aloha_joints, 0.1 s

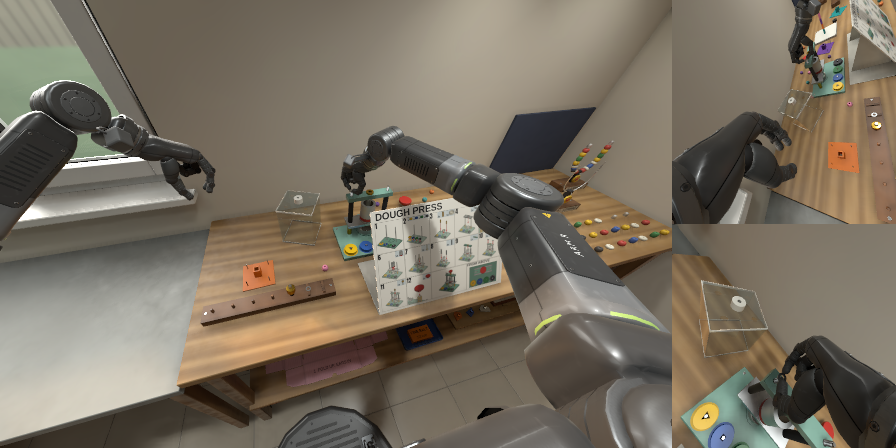R joints 85 35 -82 62 79 -56 7, 666 -235 206, -1 0 -100, 94 34 -1, 4, tips 18 33 107, 19 58 108, 6 44 65, -10 42 58, -22 41 53. L joints 87 35 -60 70 91 -80 -22, 588 176 333, 0 0 -100, -58 82 0, 27, tips 15 -26 125, 24 -68 125, 6 -68 125, -10 -40 66, -21 -39 59. Torso joints 354. Base. Head -15 42. Camera 78 -22 633, 71 -19 -68, -26 -97 0
[1.513, 0.615, -1.052, 1.227, 1.588, -1.398, -0.376, 0.28, 0.015, -0.026, 0.125, 0.024, -0.068, 0.125, 0.006, -0.068, 0.125, -0.010, -0.040, 0.066, -0.021, -0.039, 0.059, 1.484, 0.618, -1.425, 1.075, 1.383, -0.976, 0.126, 0.04, 0.018, 0.033, 0.107, 0.019, 0.058, 0.108, 0.006, 0.044, 0.065, -0.010, 0.042, 0.058, -0.022, 0.041, 0.053, 0.354, 0.000, 0.000, 0.000, -0.261, 0.734]

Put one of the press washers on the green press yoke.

[1.513, 0.615, -1.052, 1.226, 1.588, -1.398, -0.376, 0.28, 0.015, -0.026, 0.125, 0.024, -0.067, 0.125, 0.006, -0.068, 0.125, -0.010, -0.040, 0.066, -0.022, -0.039, 0.059, 1.480, 0.621, -1.426, 1.078, 1.381, -0.972, 0.127, 0.00, 0.018, 0.036, 0.105, 0.019, 0.054, 0.106, 0.006, 0.044, 0.064, -0.011, 0.043, 0.057, -0.021, 0.041, 0.054, 0.354, 0.000, 0.000, 0.000, -0.261, 0.734]
